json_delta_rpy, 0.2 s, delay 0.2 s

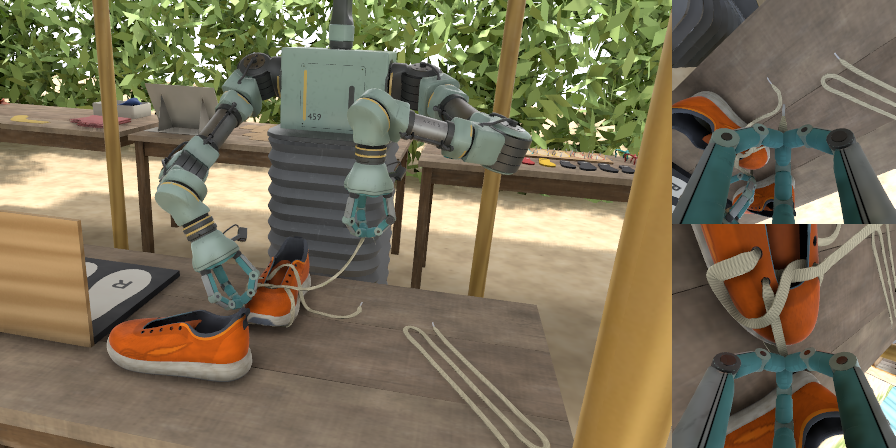R 596 -47 50, 6 52 -85, 73 55 39, 0, tips 0 -6 134, 7 5 134, -6 4 135. L 465 163 172, 0 0 -100, 9 100 0, 0, tips 0 6 134, 6 -4 134, -6 -4 134. Base. Camera 1478 313 535, -93 -19 -32, -22 97 5

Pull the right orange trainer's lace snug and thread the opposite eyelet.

{"right": {"position": {"x": 0.3, "y": 16.9, "z": 2.0}, "rotation": {"roll": -0.6, "pitch": -0.2, "yaw": -3.0}}}
